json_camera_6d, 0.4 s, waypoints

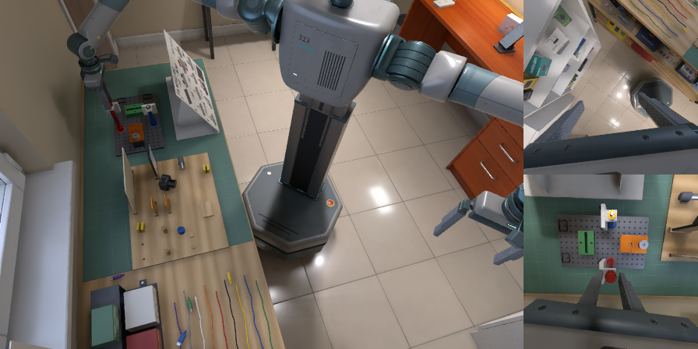R -618 -289 1327, -5 55 84, 15 83 -54, 37. L 482 163 769, -5 54 84, -87 -43 23, 128. Base. Camera 1928, 5 -54 -84
{"right": {"position": [-0.618, -0.289, 1.327], "rotation": [0.987, -0.101, 0.125, 0.153, 0.831, -0.536], "gripper": 0.037}, "left": {"position": [0.482, 0.163, 0.769], "rotation": [-0.484, 0.723, -0.493, -0.874, -0.431, 0.226], "gripper": 0.128}, "base": [0.000, 0.000, 0.000]}

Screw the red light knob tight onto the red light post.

{"right": {"position": [-0.618, -0.289, 1.326], "rotation": [0.798, -0.483, 0.359, 0.600, 0.685, -0.413], "gripper": 0.037}, "left": {"position": [0.482, 0.162, 0.769], "rotation": [-0.484, 0.723, -0.492, -0.874, -0.431, 0.226], "gripper": 0.128}, "base": [0.000, 0.000, 0.000]}
